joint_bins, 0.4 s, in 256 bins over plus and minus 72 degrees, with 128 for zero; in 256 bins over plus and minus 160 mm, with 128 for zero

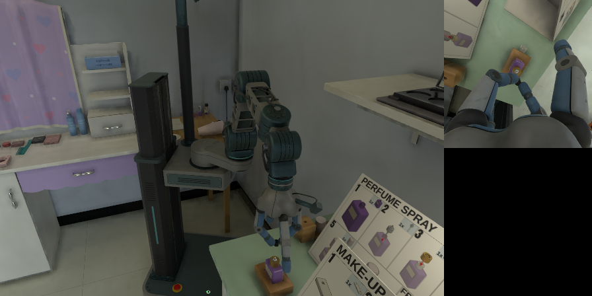R joints 29 42 25 85 1 64 96, 350 -507 160, 2 -10 -99, -98 -21 0, 7, tips 0 -12 157, 97 0 156, 0 14 157, -98 0 156. Torso joints 530. Base. Camera 306 -1122 731, -14 88 -45, 99 16 -1

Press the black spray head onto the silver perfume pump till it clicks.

126 130 130 133 128 120 128 0 128 128 128 128 128 128 128 128 128 128 128 128 128 128 128 128
